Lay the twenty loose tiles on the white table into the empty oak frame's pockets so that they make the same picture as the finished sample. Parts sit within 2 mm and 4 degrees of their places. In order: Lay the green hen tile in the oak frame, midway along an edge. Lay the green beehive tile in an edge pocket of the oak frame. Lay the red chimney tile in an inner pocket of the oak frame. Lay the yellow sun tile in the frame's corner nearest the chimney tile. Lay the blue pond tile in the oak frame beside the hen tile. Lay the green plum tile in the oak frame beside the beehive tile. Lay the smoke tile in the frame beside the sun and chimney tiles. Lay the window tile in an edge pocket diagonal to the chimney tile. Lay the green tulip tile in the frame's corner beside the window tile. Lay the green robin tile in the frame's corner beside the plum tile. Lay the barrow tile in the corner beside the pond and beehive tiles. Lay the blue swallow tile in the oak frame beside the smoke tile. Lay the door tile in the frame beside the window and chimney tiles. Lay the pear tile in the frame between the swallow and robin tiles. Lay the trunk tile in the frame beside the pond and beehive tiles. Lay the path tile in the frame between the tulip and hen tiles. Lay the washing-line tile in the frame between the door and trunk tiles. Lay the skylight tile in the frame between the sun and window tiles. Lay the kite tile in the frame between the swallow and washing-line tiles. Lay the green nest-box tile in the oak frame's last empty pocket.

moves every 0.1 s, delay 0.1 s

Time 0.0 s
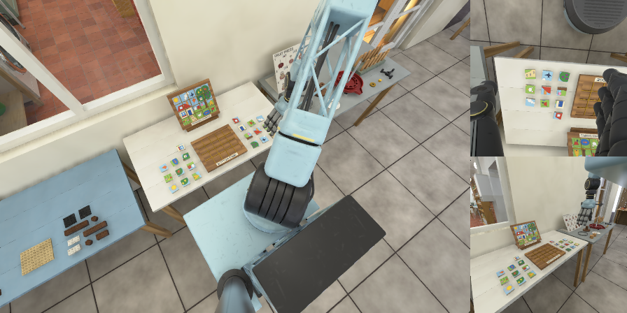C563 R566729415500600500417500445152t500408676i530590678m500590678r470590678e562552374

hold
Ri500503499r500503499
Ri500513494r500513494
Ri500520490r500520490
Ri500527483r500527483
Ri500521485r500521485
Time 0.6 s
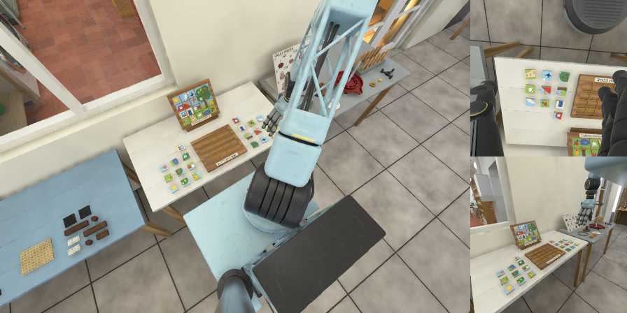C563 R566729415500600500417500445152t500407676i530610668m500590678r470610668e562552374

Ri500513489r500513489
Ri500507494r500507494
hold
hold
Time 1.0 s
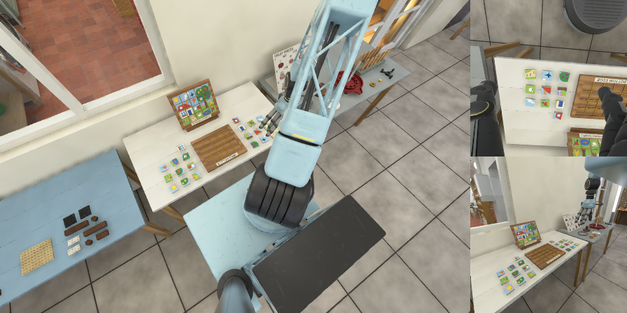C563 R566729415500600500417500445152t500407676i530625657m500590678r470625657e562552374

hold
R500499500e500500498
Re500501495
Re500502493
Re499503491
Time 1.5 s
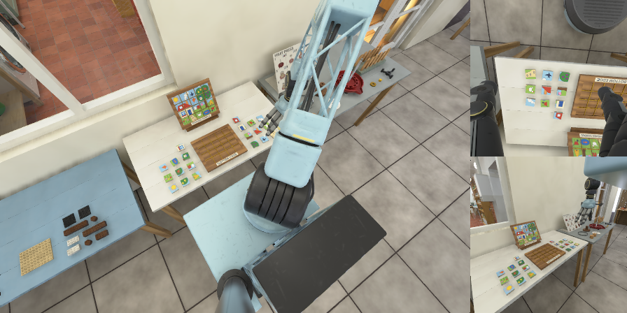C563 R566726415501600500417501445152t500407676i530625657m500590678r470625657e562550373

Re499504490
R499499500e499504488
Re500505487
Re500506486
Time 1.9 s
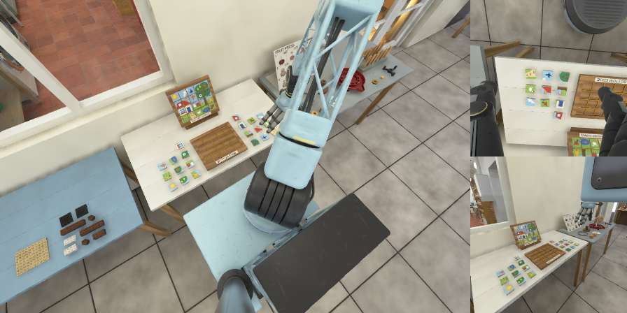C563 R566720415501600500417501445152t500407676i530625657m500590678r470625657e562545369

Re499507485
Re499508485
Re499508485
Re498508485
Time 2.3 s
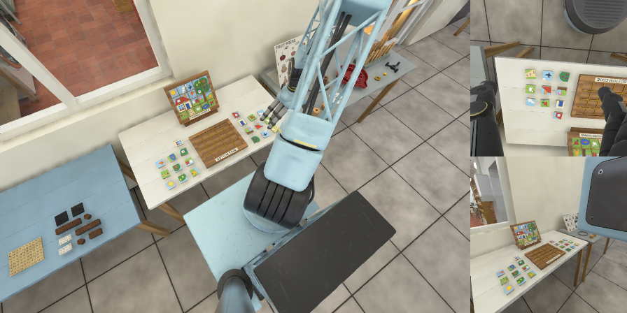C563 R566710415501600500417501445152t500407676i530625657m500590678r470625657e561538362

Re498508486
Re499508487
Re499508488
Re498507490
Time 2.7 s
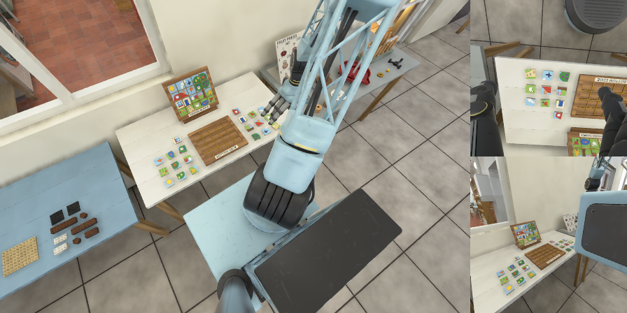C563 R566702415501600500417501445152t500407676i530625657m500590678r470625657e560533356

Re498506492
R500501500
Re500504497
hold
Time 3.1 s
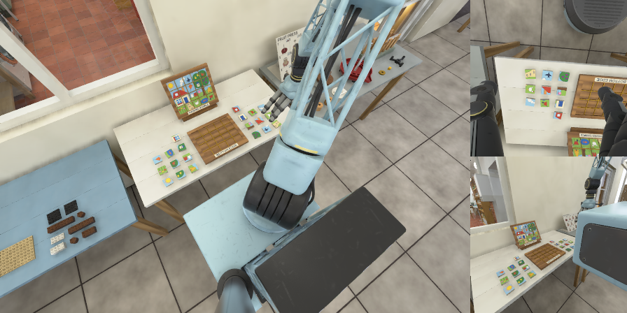C563 R566698415501600500417501445152t500407676i530625657m500590678r470625657e560531354

hold
hold
hold
R499501509t500501500m500499500
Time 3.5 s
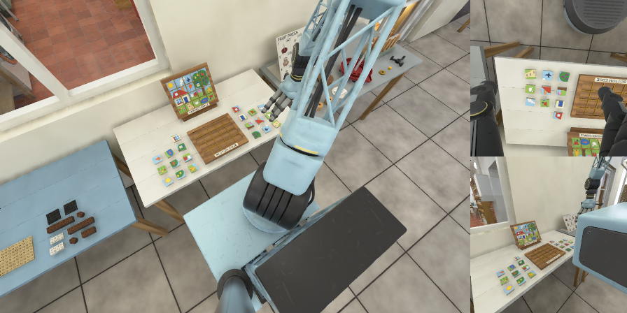C563 R566698415501600500417500445152t500407676i530625657m500590678r470625657e560531353

R497500520500501501500t500504500m500496500
R494500540499502501500t500508500m500493500
R492501555499502501500t500510500m500491500
R491501564499502502500t500510499m500490499
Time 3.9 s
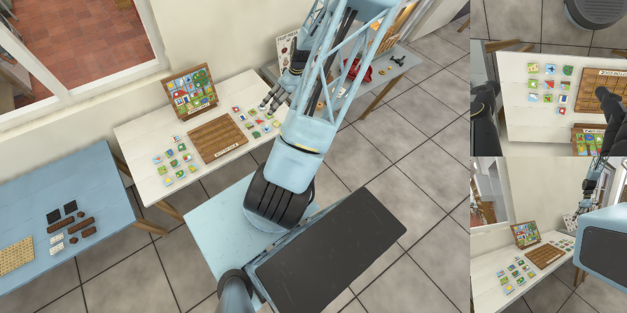C563 R564698430499600499416499447143t500415676i530625657m500582679r470625657e560537361

R491501564500503502500t500509499m500490499
R492500562500503502500t500507500m500490500
R491500558500502501500t500506500m500490500
R493501544500502501500t500506500m500489500
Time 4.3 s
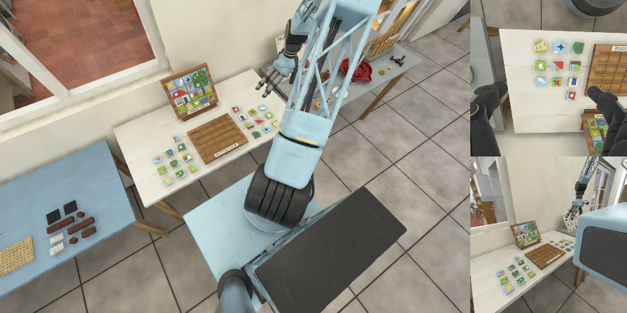C563 R561698456497600497414496450121t500425676i530625657m500569678r470625657e560550374

R495501527t500507500m500489500
R499499511t500508500m500489500
R500499503t500508499m500489500
Rt500508499m500489500
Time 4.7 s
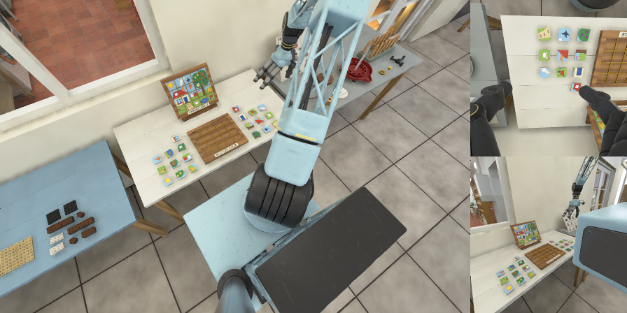C563 R560698464496600497413495451099t500433676i530625657m500555678r470625657e560554378

Rt500509500m500489496
Rt500509500m500488491
Rt500510500m500489487
R500502500t500509500m500494492
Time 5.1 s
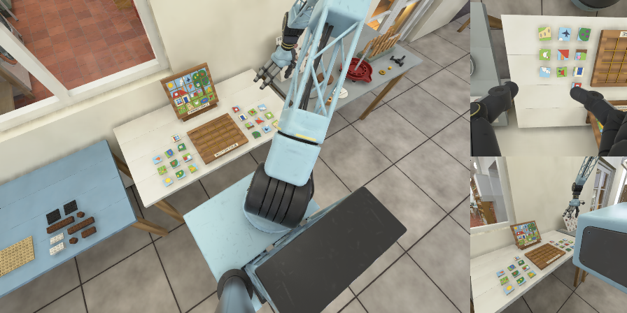C563 R560698463496600498413495451076t500442676i530625657m500541671r470625657e560554377

R500506500t500509499m500496493e497505500
R500511500t500510493m500497494e497511500
R499515500t500511488e499515499
R500518500t500511485e500518499
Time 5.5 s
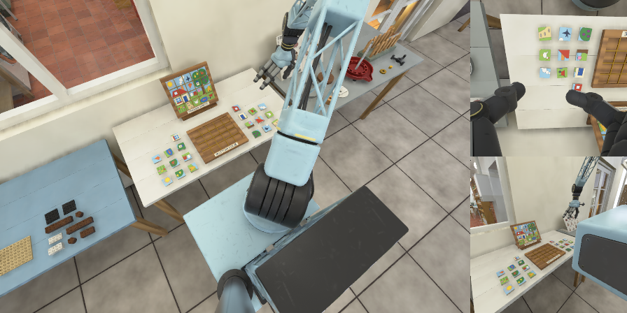C563 R560698463496600498413495451057t500454672i530625657m500535661r470625657e559553378

R500522499t500509493i500499501m500497499r500499501e500521500
R500526500t500507501i500495505m500489496r500495505e500524501
R500526500t500497501i500500501m500501500r500500501e501524502
R500522500t500499495i500501499m500504501r500501499e500521500
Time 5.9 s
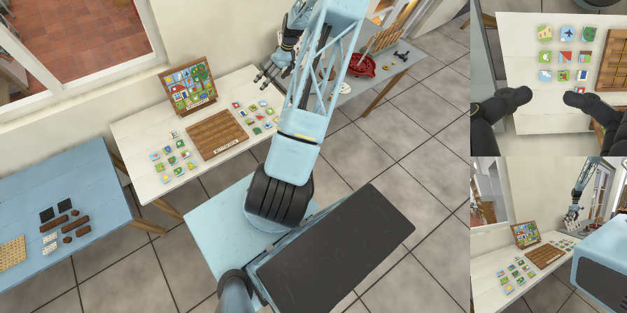C563 R560700463496600498413495451040t500465663i530623659m500528658r470623659e559555378

R500521500m500506502e500520500
R500520499i500502498r500502498e500520500
R500519500e500519499
R500519500e500520499
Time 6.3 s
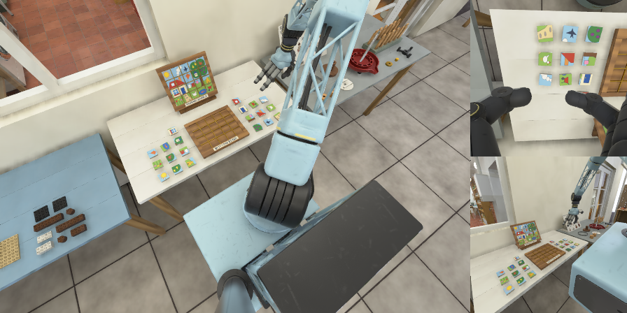C563 R560700463496600498413495451047t500464657i530622659m500534660r470622659e559555378

R500521500e500522500
R500521500i500503497r500503497e500521500
R500520500e500520500
R500519499e500519499
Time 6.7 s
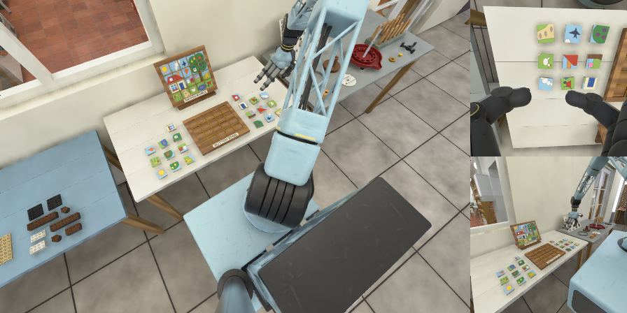C563 R560700463496600498413495451047t500464657i530622659m500534660r470622659e559554378

R500521499e500521500
R500521500e500521500
R500520500e500521500
R500521500e500521500
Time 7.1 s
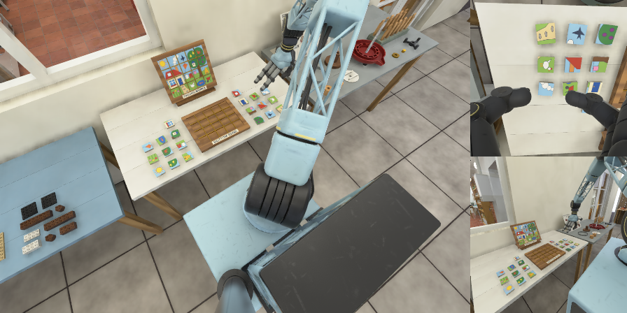C563 R560700463496600498413495451047t500464657i530622659m500534660r470622659e559555378

R500520500e500521500
R499521500e500521500
R499521500e500521500
R500521500e500521500
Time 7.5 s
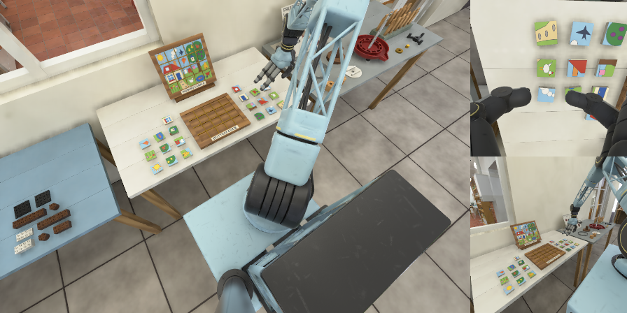C563 R559700463496600498413495451047t500464657i530622659m500534660r470622659e559555378

R500521500e500521500
R500520500e500520499
R500520500e500520499
R500520500e500521500
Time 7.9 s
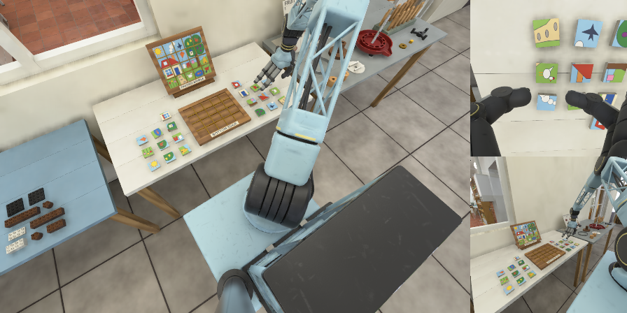C563 R560700463496600498413496451047t500464657i530622659m500534660r470622659e559554378

R500521500e500521500
R500521500e500521500
R500519500e500520499
R500516499e499518498
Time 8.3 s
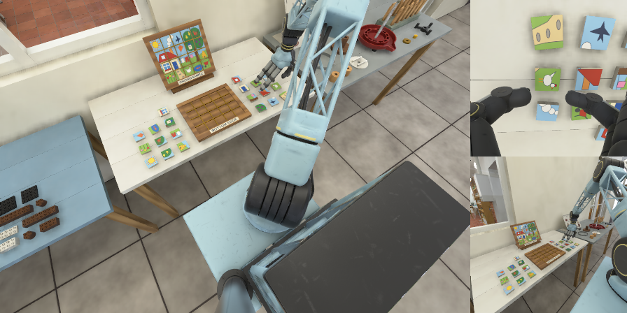C563 R560699463496600498413495451047t500464657i530622659m500534660r470622659e559555378

R500511499e499514497
R500507500
hold
hold
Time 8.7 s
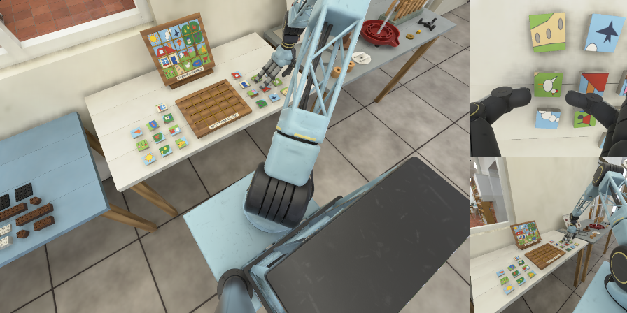C563 R560698463496600498413496451047t500464657i530622659m500534660r470622659e559554377

hold
hold
R499508500
R499514500
R499516500500501500500
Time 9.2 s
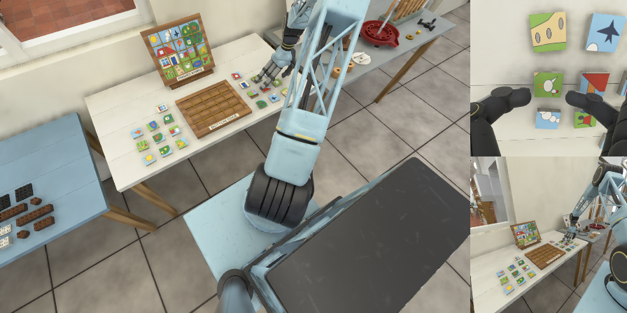C563 R559700463496600498413495451047t500464657i530622659m500534660r470622659e559556379

R500512500t500501500i500503498m500498500r500503498
R500509499t500504500m500495500
R500505500
R500502500m500495500
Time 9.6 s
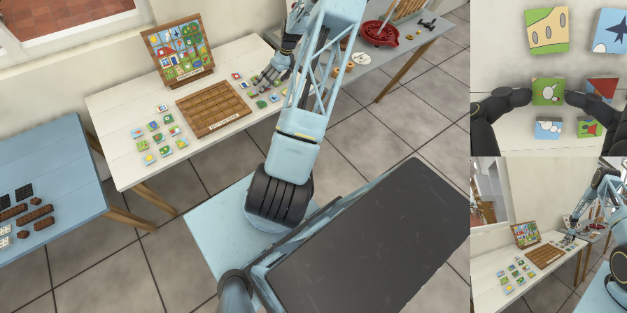C563 R559705463496600498413495452044t500465657i530623658m500532660r470623658e559558380

Rm500499500
Rt500504499i500496504m500496498r500496504
Ri500493506m500495498r500493506
R500500500i500493506r500493506
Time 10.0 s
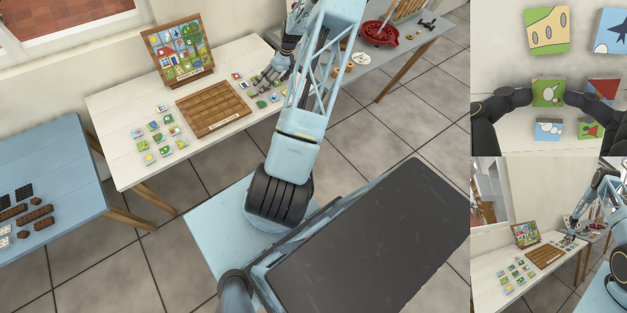C563 R559705463496600498413495452040t500467657i530621660m500530659r470621660e559558380

R500496500i500492506m500497499r500492506
R500490499i500492506r500492506
R497483497501501500500t500502500
R491480493501505500500i500496503r500496503
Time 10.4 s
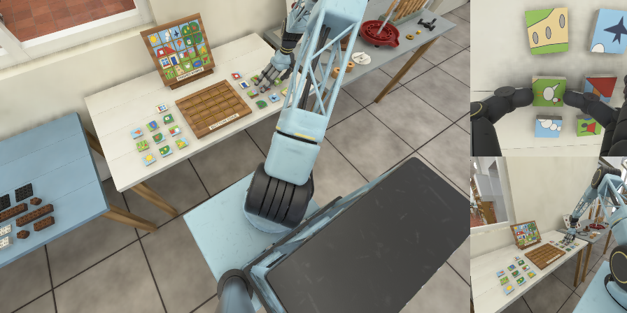C563 R559702463496600498413496452040t500467658i530613666m500530660r470613666e559557379

R476480481500514501500m500498500
R460483468500523502500i500500499r500500499
R452488460501527502500i500501499m500497499r500501499
R451494460501528502500t500502499m500497499r500501499
